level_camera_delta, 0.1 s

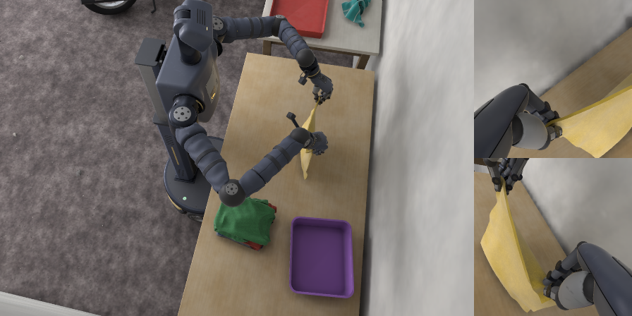R 271 1351 731, -7 99 8, 92 3 39, 0, tips 14 38 125, 21 50 125, 3 52 126, -13 47 122, -27 49 110. L 324 1350 954, -7 99 -11, -94 -3 34, 0, tips 14 -40 124, 21 -53 126, 4 -50 125, -13 -46 122, -28 -49 110. Base. Camera 2382, -2 89 45, 100 2 0

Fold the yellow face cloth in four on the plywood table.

R516503497501500498500t506536481i498479490m501488494r500501500l500501500 L517503496499500498500t505464481i498523490m501509495r500500500l500500500 B500500500
